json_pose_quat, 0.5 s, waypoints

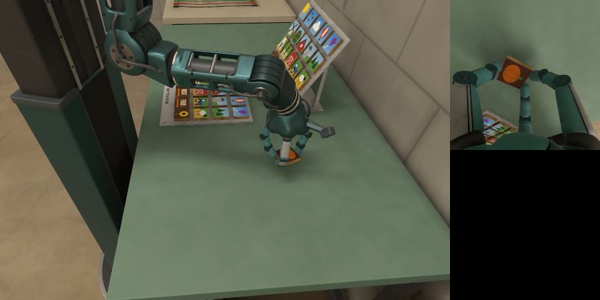R 372 24 875, 0 0 -100, -80 -60 0, 42, tips 0 -52 154, 15 9 151, -16 9 152. Base. Camera 338 -499 1378, -14 71 -69, 98 21 1
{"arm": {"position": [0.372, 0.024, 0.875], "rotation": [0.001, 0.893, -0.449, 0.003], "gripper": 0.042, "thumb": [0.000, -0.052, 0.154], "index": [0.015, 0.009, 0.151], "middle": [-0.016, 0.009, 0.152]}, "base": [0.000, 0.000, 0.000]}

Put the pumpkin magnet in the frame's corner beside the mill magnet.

{"arm": {"position": [0.284, 0.120, 0.881], "rotation": [0.000, 0.995, -0.100, 0.024], "gripper": 0.027, "thumb": [0.000, -0.047, 0.153], "index": [0.014, 0.008, 0.152], "middle": [-0.015, 0.008, 0.152]}, "base": [0.001, 0.000, 0.000]}
